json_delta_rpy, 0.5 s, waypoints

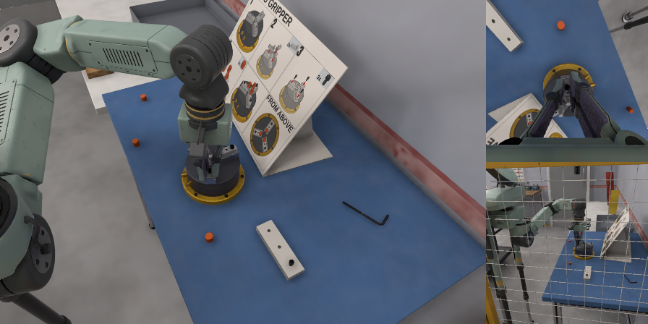R 573 57 103, 0 0 -100, -83 56 0, 9. Camera 419 -334 601, 33 57 -75, 88 -47 4

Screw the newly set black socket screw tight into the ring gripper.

{"arm": {"position": {"x": -1.3, "y": 0.7, "z": -0.1}, "rotation": {"roll": -0.2, "pitch": 0.2, "yaw": -10.5}, "grip": 0.13}}
